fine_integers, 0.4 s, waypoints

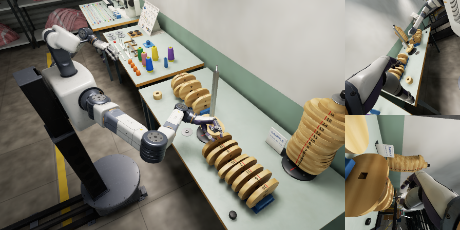R 455 -604 200, -17 -85 -50, 89 -35 28, 16, tips 15 25 125, 15 68 125, 6 44 74, -10 40 66, -22 39 59. L 355 251 334, 12 -32 -94, -32 88 -34, 96, tips 15 12 123, 21 -106 124, 4 -106 125, -13 -107 122, -28 -104 102. Base. Camera -110 -998 998, 44 58 -69, 76 -65 -6
45519,-60427,19970,19283,11020,-8387,1584,1495,2528,12452,1541,6833,12505,647,4391,7414,-983,4014,6587,-2155,3924,5903,35466,25115,33373,-5309,29893,-5271,9600,1504,1199,12308,2110,-10566,12423,401,-10620,12530,-1254,-10690,12154,-2814,-10437,10222,0,0,0

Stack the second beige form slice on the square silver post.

45529,-67119,20657,24085,7514,-5563,1575,1510,2536,12451,1534,6808,12499,642,4402,7436,-988,4014,6600,-2172,3931,5842,35471,25113,33372,-5308,29895,-5266,9600,1501,1195,12310,2112,-10563,12425,401,-10617,12531,-1257,-10692,12153,-2816,-10436,10223,6,-3,-2
